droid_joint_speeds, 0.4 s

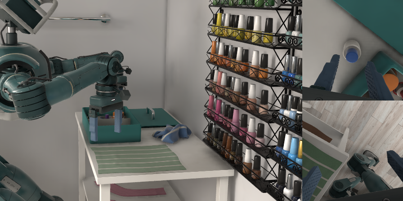R joints 93 84 -79 129 -80 101 -89, 319 -337 868, 0 0 -100, -70 -71 0, 110. L joints 61 65 -48 74 75 -101 28, 482 501 795, 1 -1 -100, 41 -91 1, 43. Torso joints 234. Base. Camera 129 -1768 1273, 22 95 -20, 98 -22 2

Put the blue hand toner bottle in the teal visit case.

[0.00, 0.00, 0.00, 0.00, -0.01, -0.01, 0.00, 0.00, -0.12, 0.01, -0.10, -0.02, 0.02, 0.22, -0.01, 0.60, 0.002, 0.000, 0.000, 0.000]
